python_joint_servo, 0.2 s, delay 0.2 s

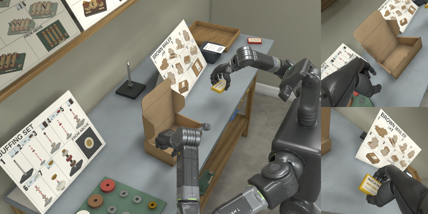R joints 70 60 -40 121 59 -100 53, 475 -294 129, 0 0 -100, 99 -15 0, 49, tips 15 14 124, 21 78 125, 4 78 125, -13 78 121, -28 74 109. L joints 71 61 -38 125 72 -83 31, 458 220 159, 13 -6 -99, -90 41 -14, 18, tips 15 -24 125, 15 -70 126, 6 -44 74, -10 -40 66, -22 -39 60. Torso joints 223. Base. Camera -56 1043 1177, 43 -64 -64, -85 -52 -4
right.servo_j([1.219, 1.041, -0.690, 2.113, 1.025, -1.747, 0.919])
right.gripper.move(0.049)
right.move_thumb(0.015, 0.014, 0.124)
right.move_index(0.021, 0.078, 0.125)
right.move_middle(0.004, 0.078, 0.125)
right.move_ring(-0.013, 0.078, 0.121)
right.move_little(-0.028, 0.074, 0.109)
left.servo_j([1.237, 1.064, -0.660, 2.190, 1.260, -1.446, 0.544])
left.gripper.move(0.018)
left.move_thumb(0.015, -0.024, 0.125)
left.move_index(0.015, -0.070, 0.126)
left.move_middle(0.006, -0.044, 0.074)
left.move_ring(-0.010, -0.040, 0.066)
left.move_little(-0.022, -0.039, 0.060)
torso.move(0.223)
base.move(0.000, 0.000, 0.000)

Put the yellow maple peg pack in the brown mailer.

right.servo_j([1.435, 0.847, -0.938, 2.186, 1.033, -1.830, 1.157])
right.gripper.move(0.035)
right.move_thumb(0.015, 0.032, 0.121)
right.move_index(0.020, 0.068, 0.124)
right.move_middle(0.004, 0.072, 0.124)
right.move_ring(-0.012, 0.075, 0.122)
right.move_little(-0.027, 0.074, 0.109)
left.servo_j([1.234, 1.065, -0.661, 2.190, 1.259, -1.442, 0.543])
left.move_middle(0.006, -0.043, 0.074)
left.move_little(-0.021, -0.039, 0.060)
